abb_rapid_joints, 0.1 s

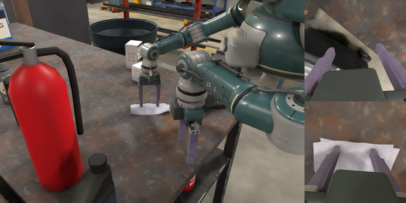R joints 44 44 -57 79 60 -82 123, 366 -268 895, 1 0 -100, -100 9 0, 58. L joints 71 39 -78 110 76 -94 69, 318 134 1011, 0 0 -100, 0 -100 0, 80. Torso joints 667. Camera 467 591 1440, -11 -84 -53, -99 13 1
T_ROB_R: MoveAbsJ [44.5,44.1,-57.0,79.5,59.9,-82.4,122.9], vmax, fine, tool0;
T_ROB_R: g_MoveTo 57.6;
T_ROB_L: MoveAbsJ [71.5,39.3,-78.4,109.8,76.5,-94.4,68.5], vmax, fine, tool0;
T_ROB_L: g_MoveTo 80.0;
Set_torso [666.9];

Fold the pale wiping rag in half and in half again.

T_ROB_R: MoveAbsJ [43.8,46.4,-59.2,83.4,60.7,-81.5,125.7], vmax, fine, tool0;
T_ROB_R: g_MoveTo 47.6;
T_ROB_L: MoveAbsJ [71.5,39.4,-78.4,110.0,76.5,-94.4,68.6], vmax, fine, tool0;
